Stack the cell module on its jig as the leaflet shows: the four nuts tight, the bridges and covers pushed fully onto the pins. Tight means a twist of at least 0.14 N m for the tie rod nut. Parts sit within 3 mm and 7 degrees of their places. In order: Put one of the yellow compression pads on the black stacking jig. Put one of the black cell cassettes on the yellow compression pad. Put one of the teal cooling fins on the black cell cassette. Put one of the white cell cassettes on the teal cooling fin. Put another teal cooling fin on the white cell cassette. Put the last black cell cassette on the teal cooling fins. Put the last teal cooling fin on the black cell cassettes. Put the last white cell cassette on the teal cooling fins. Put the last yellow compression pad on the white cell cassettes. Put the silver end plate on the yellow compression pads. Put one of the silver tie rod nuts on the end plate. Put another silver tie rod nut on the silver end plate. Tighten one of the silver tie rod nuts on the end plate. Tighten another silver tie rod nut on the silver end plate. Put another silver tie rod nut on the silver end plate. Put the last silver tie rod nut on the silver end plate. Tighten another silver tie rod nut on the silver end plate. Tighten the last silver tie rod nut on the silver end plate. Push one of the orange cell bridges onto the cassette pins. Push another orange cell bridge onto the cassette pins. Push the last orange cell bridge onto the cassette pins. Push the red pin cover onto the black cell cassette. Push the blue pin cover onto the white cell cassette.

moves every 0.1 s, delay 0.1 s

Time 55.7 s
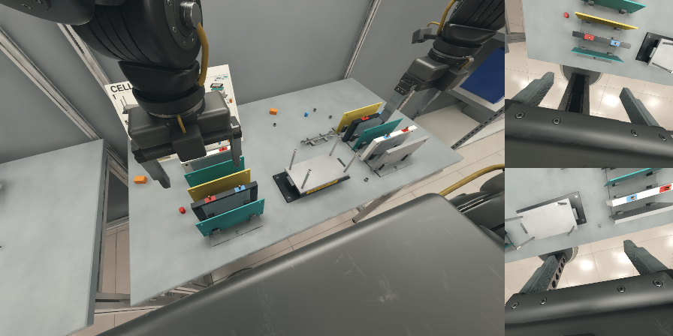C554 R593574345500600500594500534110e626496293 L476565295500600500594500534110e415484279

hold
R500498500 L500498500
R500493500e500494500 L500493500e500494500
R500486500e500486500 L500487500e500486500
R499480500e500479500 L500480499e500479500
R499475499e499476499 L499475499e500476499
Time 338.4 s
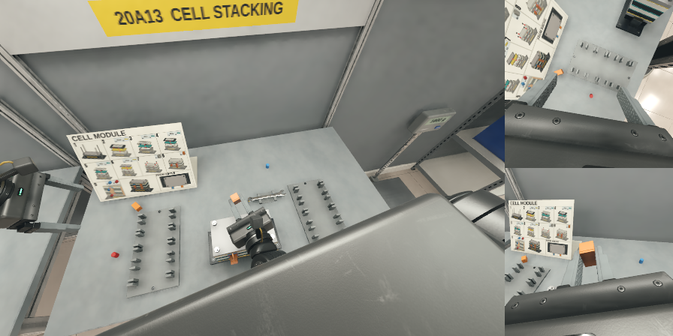C554 R485626312460521589589486543021e563642235 L387609299532592521535509407100e340552230

R500512491490507504500
R501506497495503502500
hold
hold
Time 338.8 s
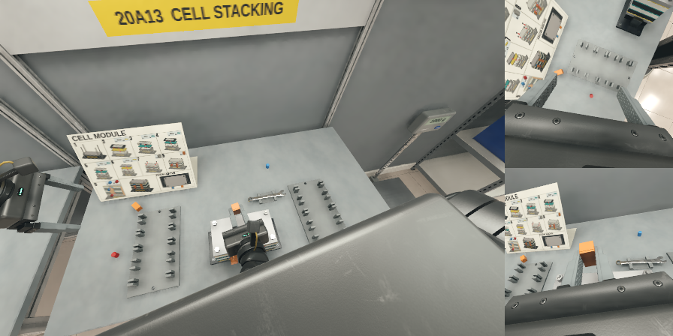C554 R485632307470533589595499532021e554638223 L387609299532592521535509407100e340552230

hold
hold
hold
B499500500
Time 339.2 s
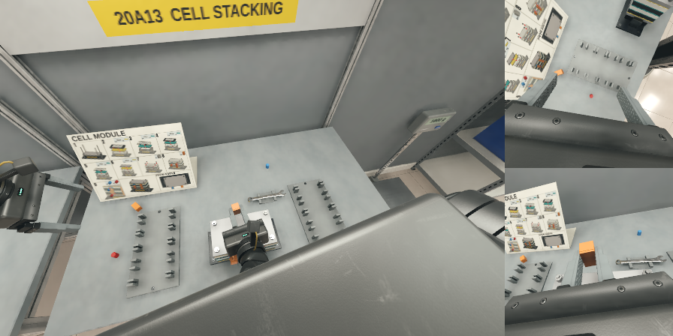C554 R485632308470533589595499532021e554638223 L387609299532592521535509407100e340552230

B492500496
B478500490
B463501482
B450501475
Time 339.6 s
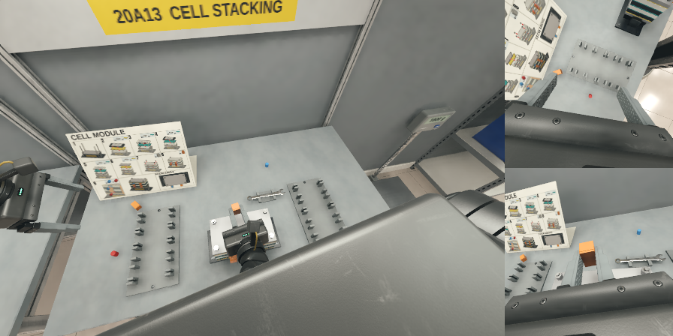C555 R485632307470534589595499532021e554638220 L387610298532592521535509407100e341552228

R504497493501500500500 L504496494 B444502472
B442502473
B446502475
R498501503 B456501481
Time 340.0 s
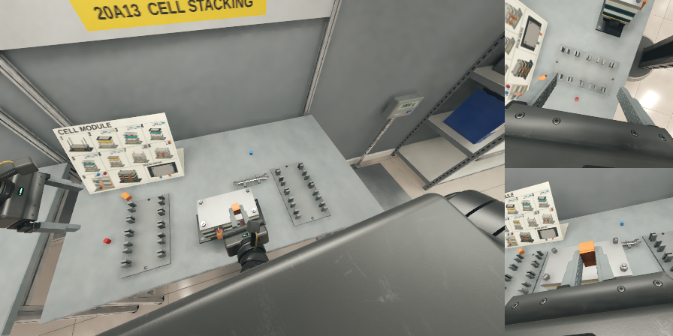C554 R484632308470533589595499532021e553638223 L387609299532592521535510407100e340552231

B469501486
L498502503 B484501493
hold
hold
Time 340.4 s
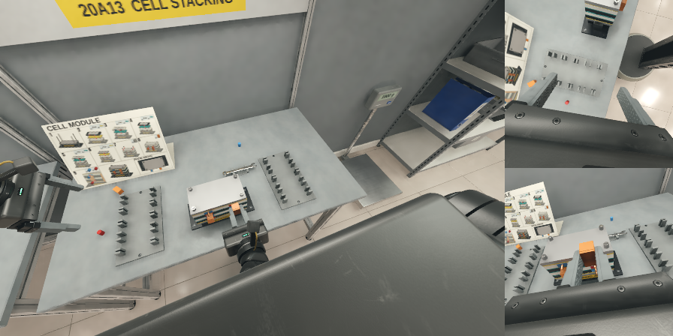C554 R485632308470532590595499532021e553638224 L387609300532592522535510407100e340552232

hold
hold
hold
hold
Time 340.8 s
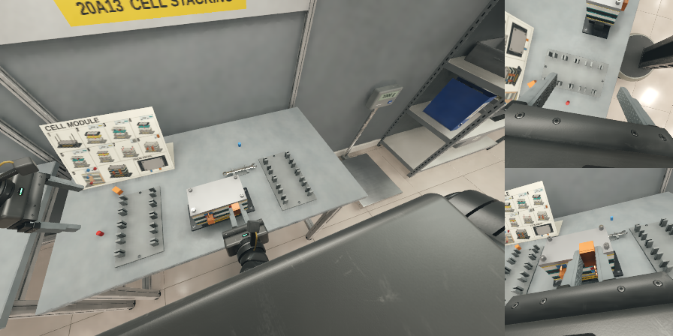C554 R485632307470533589595499532021e554638222 L387610299532592521535509407100e341552229

hold
hold
hold
hold
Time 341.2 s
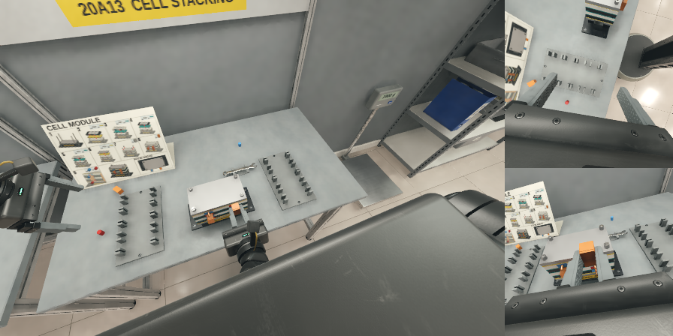C554 R485632307470533589595499532021e554638222 L387609299532592521535509407100e340552230

R500503498 B500500500
R500509498
R500523499
R499536500
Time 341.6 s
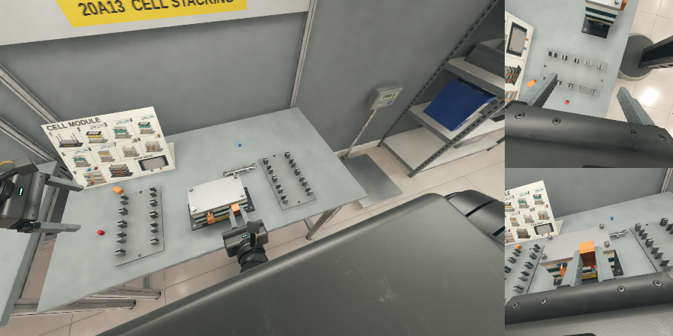C554 R485634307470533589595499532021e555638223 L387609299532592521535509407100e340552230

R499548500
R499553501499500500500
R500552503
R499547505498500500500e505505516
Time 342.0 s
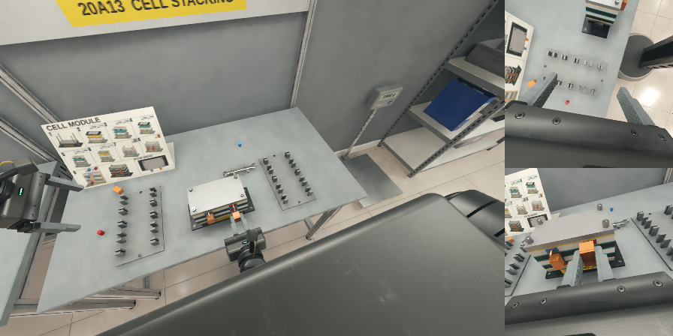C554 R484650307470533590595499532021e562640228 L387609299532592521535509407100e340552230

R497535509e500505516
R496523511e497504514
R497512509
R498505506
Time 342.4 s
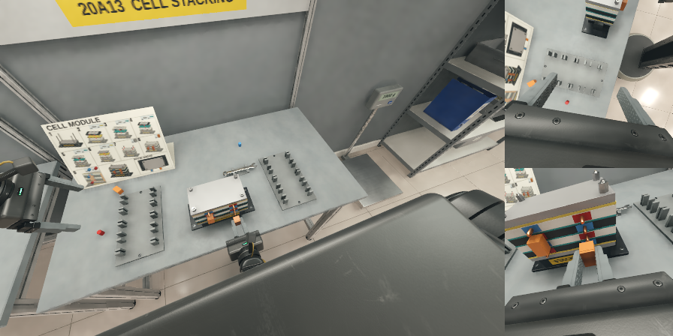C554 R483665310470534589595499532021e563641233 L387609299532592521535509407100e340552230

hold
hold
hold
hold
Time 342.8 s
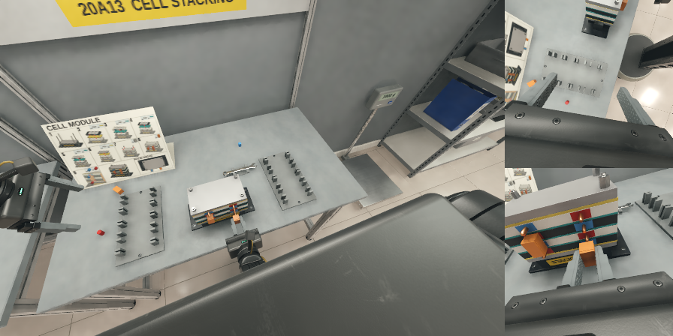C554 R483667312470534589595499532021e562642235 L387609299532592521535509407100e340552230

R500500501
R500499502500501501500
R499499504499501501500
R499499505
R498500506
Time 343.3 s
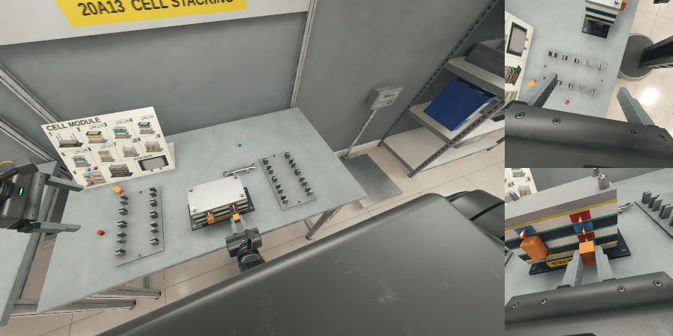C554 R482666313471535589595501531021e562642235 L387609299532592521535509407100e340552230

R498500506
R498500506
R498500505
R498501505
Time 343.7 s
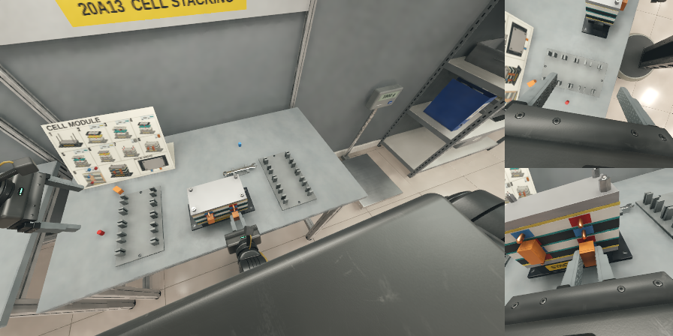C554 R482666315471535589595501531021e561642237 L387609299532592521535509407100e340552230

R499502505
R499501506
R499501506
R498501507
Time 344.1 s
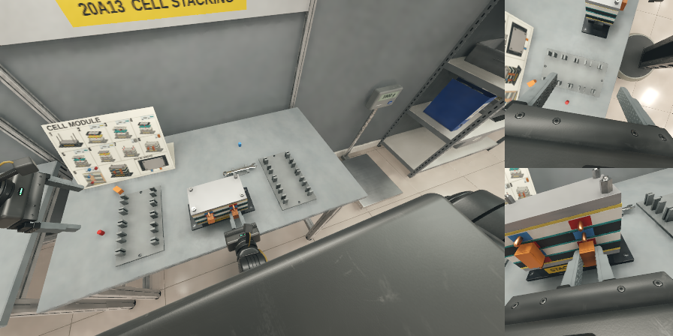C554 R481667318471534589595501531021e560643238 L387609299532592521535509407100e340552230

R498501507
R498501506
R497501508
hold
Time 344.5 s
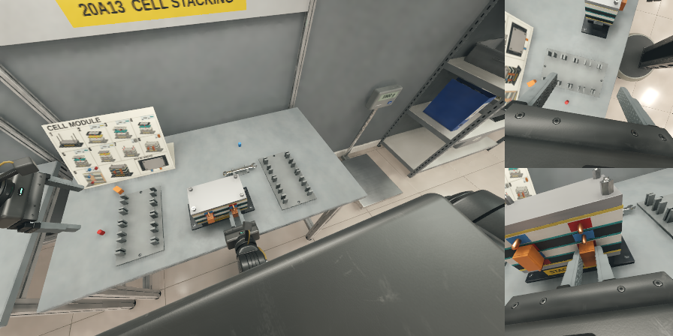C554 R480667319471535589595501531021e559643240 L387609299532592521535510407100e340552231

R499501502
hold
hold
hold
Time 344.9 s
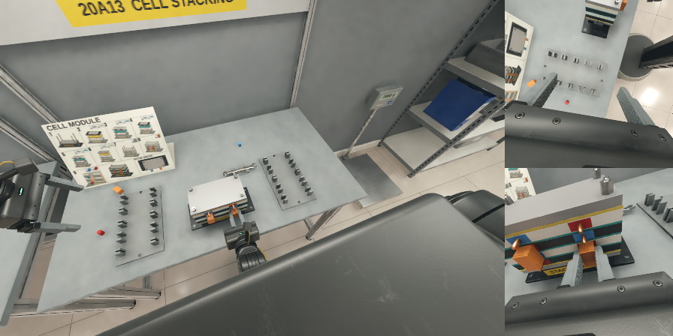C554 R481667318471534589595501531021e559643239 L387609299532592521535509407100e340552230

hold
hold
R500500501
hold
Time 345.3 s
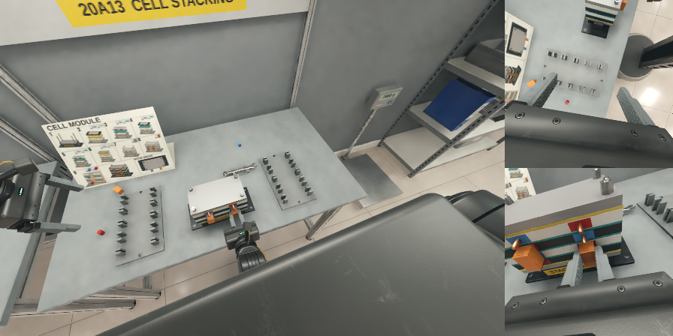C554 R481667319471534589595501531021e559643239 L387609299532592521535509407100e340552230

hold
hold
R500500501500500500515
R500500501500500500513
hold
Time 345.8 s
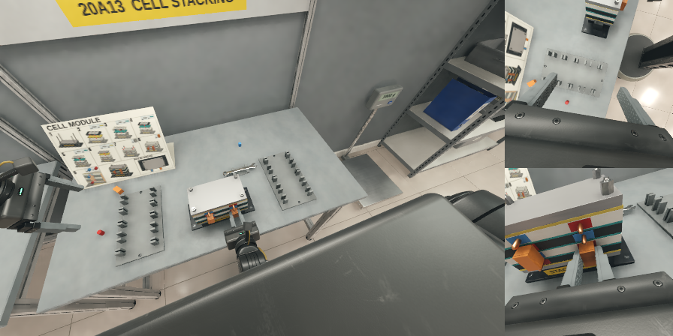C554 R481667318471535589595501531022e559643239 L387609299532592521535509407100e340552230

hold
R500500499
R501501495
R503501490
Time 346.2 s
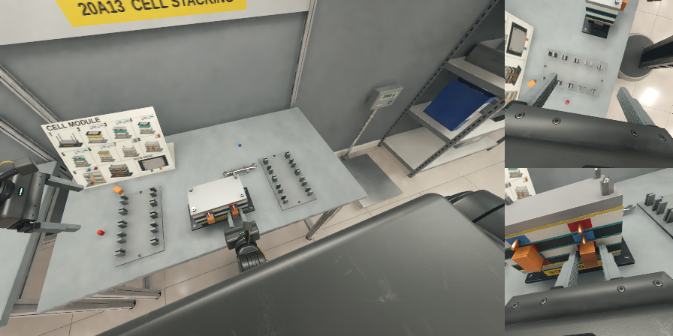C554 R481667318471535589595500531034e559643239 L387609299532592521535509407100e340552230

R506501485
R507500481
R508500484
R507500493
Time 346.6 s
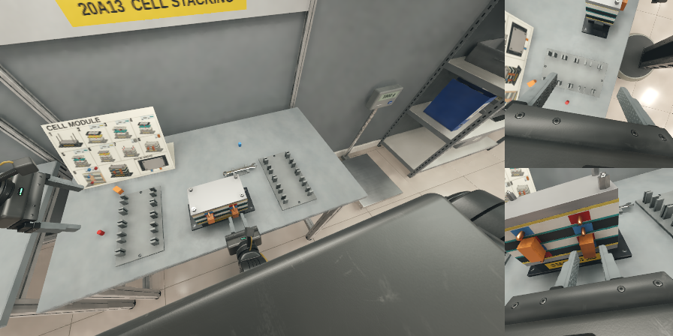C554 R482667313471535589595501531034e561642235 L387609299532592521535509407100e340552230

R510500503
R513500509
R511500511
R504500511
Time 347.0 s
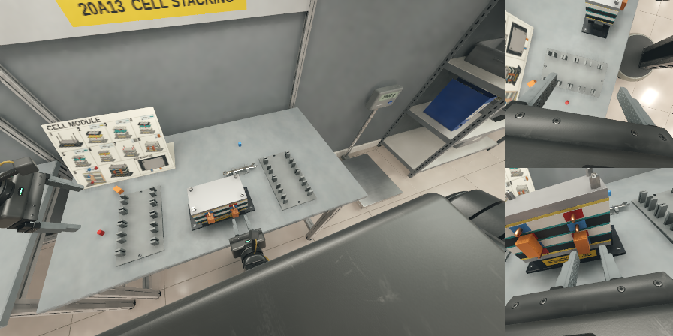C554 R486667313471535589595501531034e565641234 L387609299532592521535509407100e340552230

R499500510
R497501508
R498501505
R498501506
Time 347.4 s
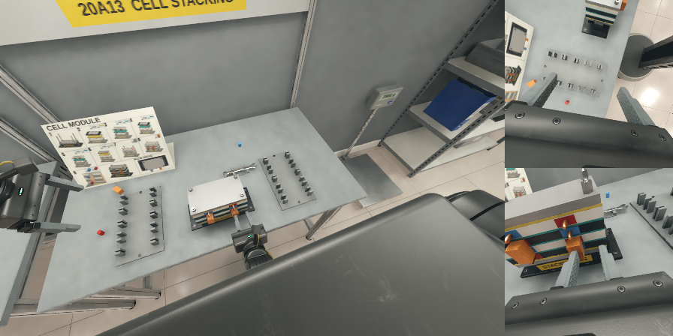C554 R487667316471535589595501531034e566642237 L387609299532592521535509407100e340552230

R499501502
R501501498
R502501493
R503500490
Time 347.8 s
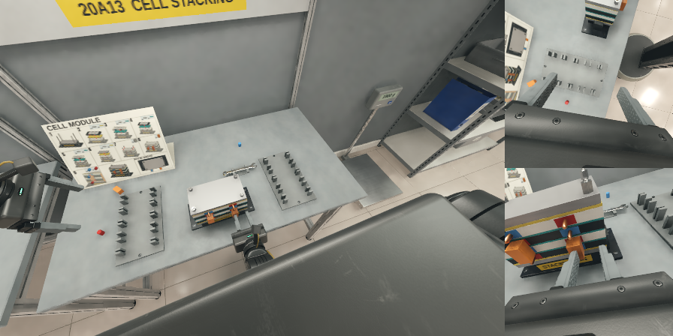C554 R487667316470534589595501531034e566642236 L387609299532592521535509407100e340552230

R503499491
hold
hold
hold
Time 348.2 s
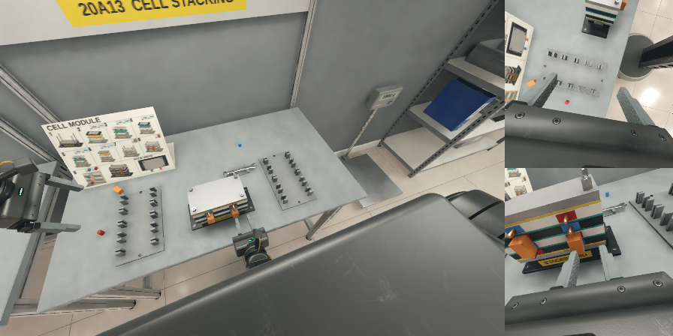C554 R488667313471535589595501531034e567641234 L387609299532592521535509407100e340552230

hold
R500500500
R501499500500499500512
R503497501501497499500
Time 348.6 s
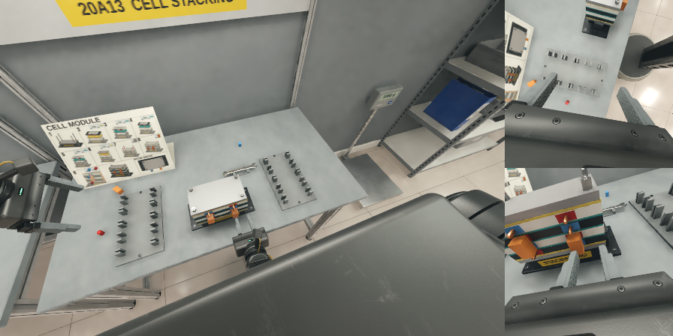C554 R488667313471535589595500531034e567641234 L387609299532592521535509407100e340552230

R507493504504494497500
R514488510507488494500e539498526
R519483514510482492500
R523481518512477490500
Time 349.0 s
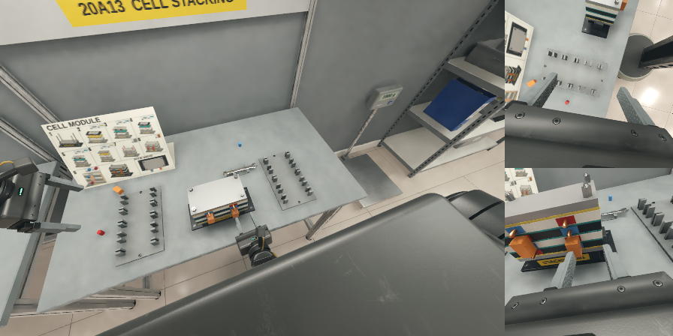C554 R491664315465532588592495539046e574641238 L387609299532592521535509407100e340552230

R524481519513475490500
R523482519514475489500
R518484518514476488500
R513487518515477487500
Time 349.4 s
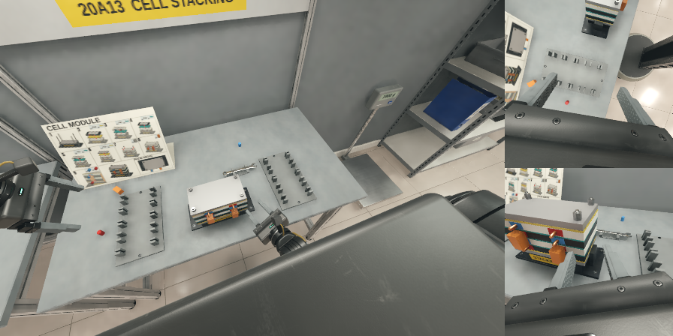C554 R499657321442525578574475563046e600634259 L387609299532592521535509407100e340552230

R509490518515477486500
R507492518516477486500
R506493518515478486500
R506495518515479485500
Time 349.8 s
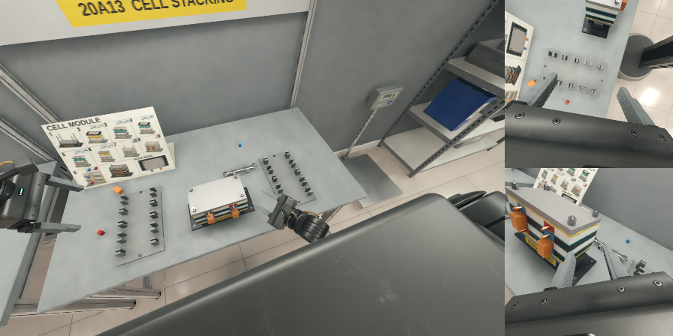C554 R504653329425523562544449574046e616620279 L387609299532592521535509407100e340552230

R504496519516479484500
R502498520516479483500
R500499520516480483500
R499501521516481483500
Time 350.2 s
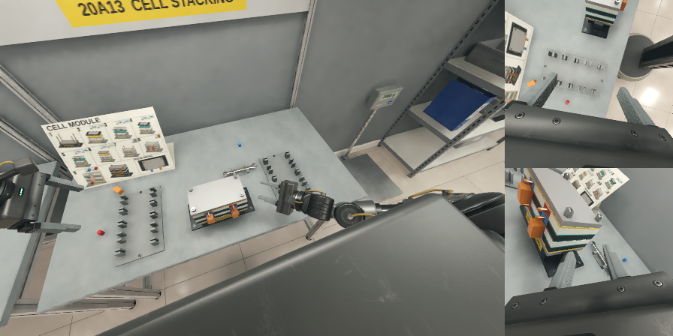C554 R505651336415529544510427568046e622608295 L387609299532592521535509407100e340552230

R499502521516481483500
R498503523516481482500
R496504524515482481500
R493505526515483480500
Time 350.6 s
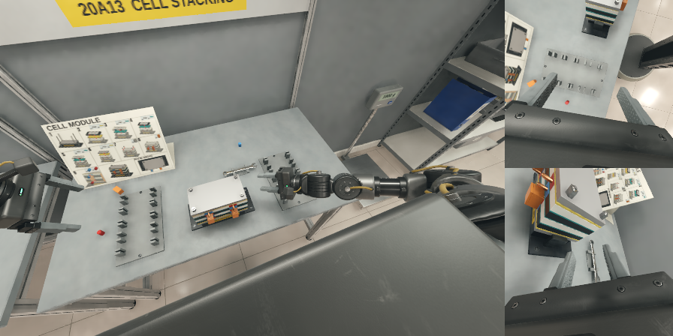C554 R505652344414542530476416549046e621600306 L387609299532592521535509407100e340552230

R491506527515483480500e478487535
R491507527515484479500
R490507529515484479500
R488507530514484478500
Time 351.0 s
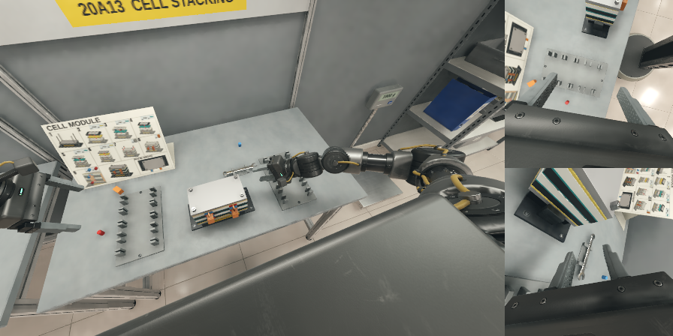C554 R502654355422559521445420523046e613595319 L387609299532592521535509407100e340552230

R485507533514485478500
R482508534514486477500
R480509535514486476500
R476509536513486476500
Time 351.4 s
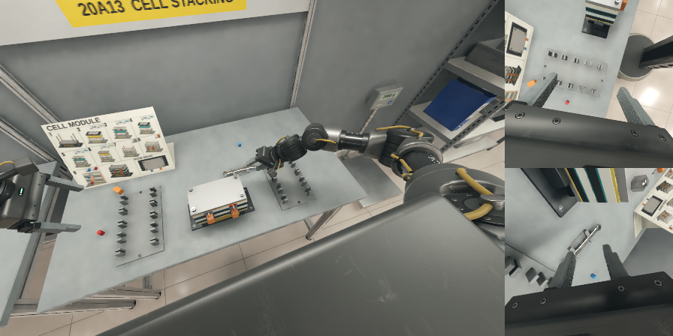C554 R497657367438576520422438495046e597592333 L387609299532592521535509407100e340552230

R472510535511488476500
R466511535510489476500
R463511535509490477500
R462510534509491478500
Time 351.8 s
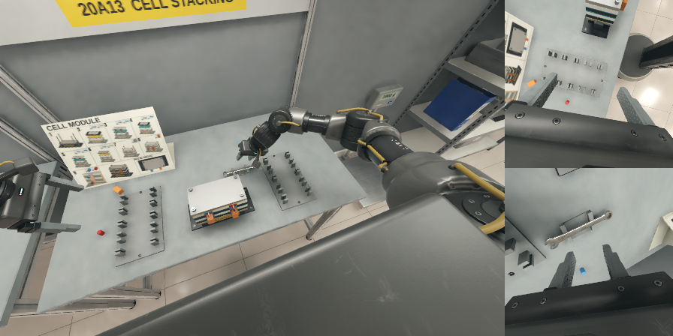C554 R486661382461589523409468472046e570586345 L387609299532592521535509407100e340552230

R466508530508493480500
R474505521506495485500
R485503513504497491500
R494503505
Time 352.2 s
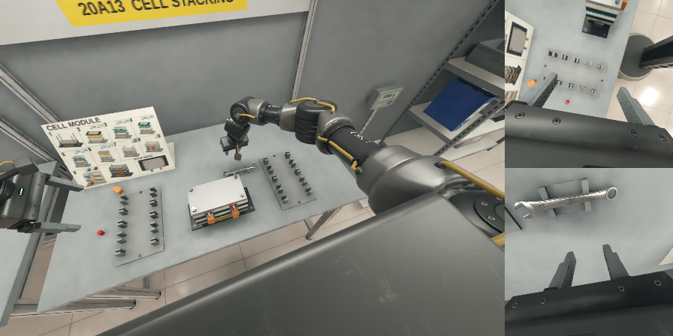C554 R474665394483594529408496460046e538580346 L387610299532592521535509407100e341552230

R499502502
R501501500
hold
hold
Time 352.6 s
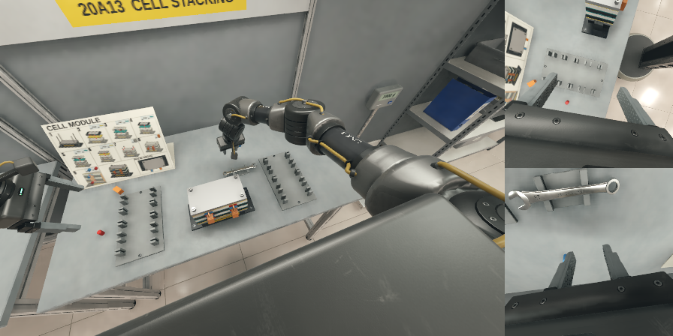C554 R472665395486594531409500459046e532580345 L387609299532592521535509407100e340552230

B502500505
B504500515
B508500527
R498500500 B511500539
